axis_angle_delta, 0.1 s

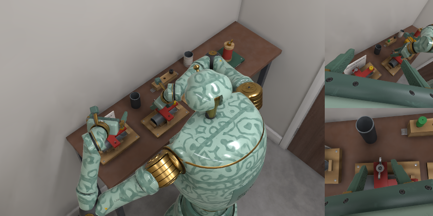R 437 -45 104, 53 6 -85, 17 -99 3, 56. L 390 233 336, 57 -69 -45, -77 -64 1, 110. Base. Camera -326 591 1440, 44 -39 -81, -67 -74 -1

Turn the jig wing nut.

right position: 0.1 0.0 -0.1; rotation: -0.11 0.99 0.00 5.7
left position: 0.0 0.0 0.0
base: 0.0 0.0 0.0
